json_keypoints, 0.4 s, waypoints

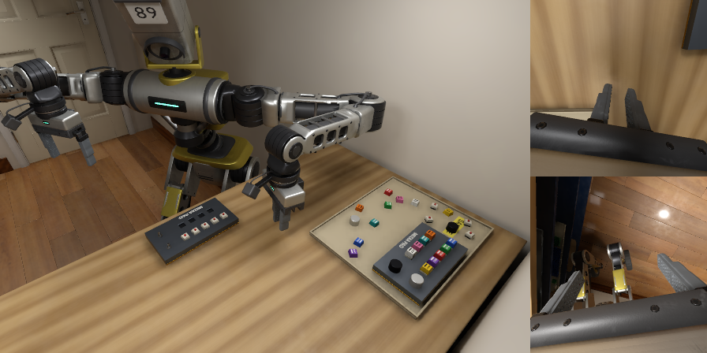R 306 -175 138, 0 0 -100, 0 -100 0, 110. L 275 377 52, 0 -1 -100, -72 -69 0, 21. Base. Camera 775 509 563, -76 -26 -59, -32 95 0
{"right": {"points": [305.9, -175.0, 258.0, 305.6, -109.6, 138.2, 305.6, -239.6, 137.8]}, "left": {"points": [274.3, 378.3, 172.0, 259.7, 363.1, 52.1, 289.7, 391.8, 52.0]}, "base": [0.0, 0.0, 0.000]}

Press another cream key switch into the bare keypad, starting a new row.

{"right": {"points": [306.1, -174.7, 258.1, 305.9, -109.5, 138.2, 305.9, -239.5, 137.9]}, "left": {"points": [210.5, 514.6, 171.8, 193.2, 503.5, 51.8, 227.8, 526.2, 51.8]}}
